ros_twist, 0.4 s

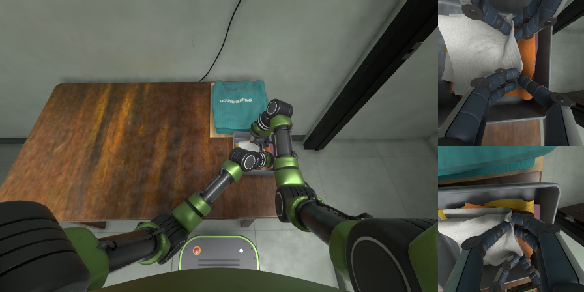R 578 -201 51, -4 -20 -98, -2 -98 20, 0, tips 0 -8 145, 12 8 147, -12 7 147. L 495 -198 53, 43 -21 -88, -11 -98 17, 0, tips 0 18 143, 12 3 145, -12 2 144. Base. Head 0 60. Camera 100 -1 868, 50 0 -87, 0 -100 0

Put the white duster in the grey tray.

right_twist: {linear: {x: -0.001, y: 0.003, z: 0.000}, angular: {x: 0.00, y: 0.00, z: 0.00}}
right_gripper: {position: 0.000}
right_thumb: {thumb_x: 0.000, thumb_y: 0.000, thumb_z: 0.000}
right_index: {index_x: 0.000, index_y: 0.000, index_z: 0.000}
right_middle: {middle_x: 0.000, middle_y: 0.000, middle_z: 0.000}
left_twist: {linear: {x: 0.001, y: 0.000, z: -0.001}, angular: {x: 0.00, y: 0.00, z: 0.00}}
left_gripper: {position: 0.000}
left_thumb: {thumb_x: 0.000, thumb_y: 0.000, thumb_z: 0.000}
left_index: {index_x: 0.000, index_y: 0.000, index_z: 0.000}
left_middle: {middle_x: 0.000, middle_y: 0.000, middle_z: 0.000}
cmd_vel: {linear: {x: 0.000, y: 0.000}, angular: {z: 0.000}}
head: {pan: 0.00, tilt: 0.00}
